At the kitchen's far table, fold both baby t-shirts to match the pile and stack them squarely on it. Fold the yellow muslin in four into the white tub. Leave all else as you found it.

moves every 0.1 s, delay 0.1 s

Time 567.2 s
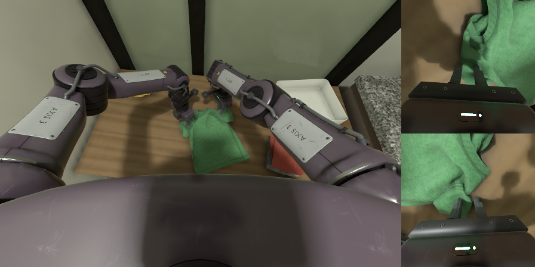C564 R524682369503600494460507591027e535579303 L478682350504600496568494427029e432572308 E500564

L500503499500500500497
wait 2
R501502496500500500495 L500503499499500500492
R502502495 L500503498
R502502495500500500489 L501503497500500499495
R502502495 L501502497
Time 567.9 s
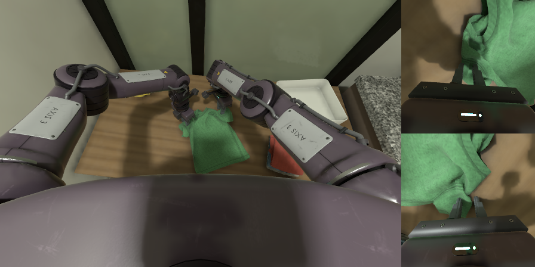C564 R524682369503600494460507591027e535579303 L478682350504600495568494427021e432572308 E500564

R502502494500500500484 L501502496499500500494
L502502497
R501502495501500500495 L502502497500500500496
R501501495
hold
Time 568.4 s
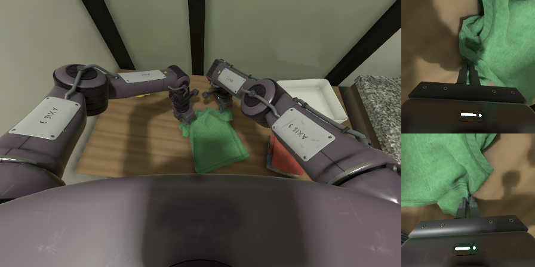C564 R524682368503600494460507591006e535578304 L479682350505600496568494427005e431572308 E500564

R502502495 L501502497
L501501497
R501501495
hold
hold
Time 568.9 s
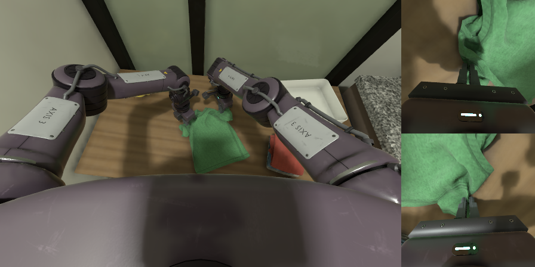C564 R524681368503600494460507591006e536578304 L479682349505600496568494427005e431572308 E500564

L500502498
R501502495
hold
hold
R503500493500501502500e512496505 L500501498500502500500
R503496493500501503500e523490508 L500501498501504500500
